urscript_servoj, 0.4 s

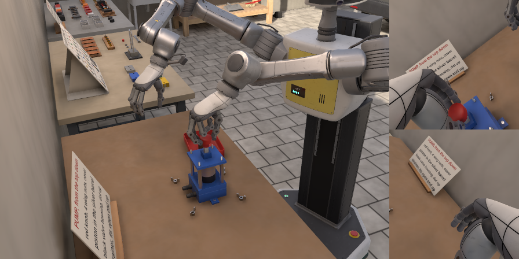R joints 116 78 -112 98 -89 51 -135, 649 -293 183, 0 0 -100, 100 0 0, 67, tips 12 9 134, 25 93 136, 6 93 136, -11 94 131. L joints 111 49 -95 110 76 -56 71, 669 8 199, 0 0 -100, -93 37 0, 28, tips 15 -27 134, 25 -71 135, 7 -71 135, -11 -47 60. Torso joints 615. Camera 1304 718 785, -55 -66 -51, -75 66 -5
servoj([2.0331, 1.3679, -1.9462, 1.7164, -1.5516, 0.8894, -2.3579]) # right
rq_move(89) # right
set_thumb([0.012, 0.009, 0.134]) # right
set_index([0.025, 0.093, 0.136]) # right
set_middle([0.006, 0.093, 0.136]) # right
set_ring([-0.011, 0.094, 0.131]) # right
servoj([1.9460, 0.8631, -1.6631, 1.9122, 1.3340, -0.9699, 1.2323]) # left
rq_move(186) # left
set_thumb([0.015, -0.027, 0.134]) # left
set_index([0.025, -0.071, 0.135]) # left
set_middle([0.007, -0.071, 0.135]) # left
set_ring([-0.011, -0.047, 0.060]) # left
set_torso([0.615])

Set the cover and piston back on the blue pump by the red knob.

servoj([2.0328, 1.3673, -1.9461, 1.7153, -1.5511, 0.8893, -2.3585]) # right
rq_move(90) # right
set_index([0.024, 0.093, 0.135]) # right
set_middle([0.006, 0.092, 0.136]) # right
servoj([1.9436, 0.8645, -1.6640, 1.9121, 1.3321, -0.9682, 1.2309]) # left
rq_move(194) # left
